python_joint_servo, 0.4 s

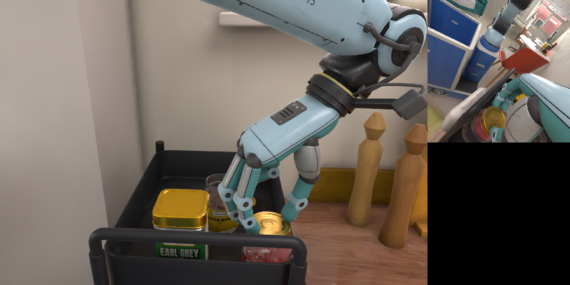R joints 96 35 25 49 11 108 -164, 199 -666 805, 2 1 -100, 37 93 2, 39, tips 11 29 146, 29 83 148, 6 88 149, -12 51 67, -26 49 61. Camera -77 -390 1069, 77 -51 -38, -55 -83 0
arm.servo_j([1.676, 0.603, 0.430, 0.860, 0.188, 1.885, -2.867])
arm.gripper.move(0.039)
arm.move_thumb(0.011, 0.029, 0.146)
arm.move_index(0.029, 0.083, 0.148)
arm.move_middle(0.006, 0.088, 0.149)
arm.move_ring(-0.012, 0.051, 0.067)
arm.move_little(-0.026, 0.049, 0.061)

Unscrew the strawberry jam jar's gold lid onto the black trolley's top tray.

arm.servo_j([1.717, 0.570, 0.462, 0.907, 0.320, 1.776, -2.630])
arm.gripper.move(0.023)
arm.move_thumb(0.021, 0.059, 0.137)
arm.move_index(0.027, 0.067, 0.144)
arm.move_middle(0.006, 0.070, 0.143)
arm.move_little(-0.026, 0.050, 0.061)
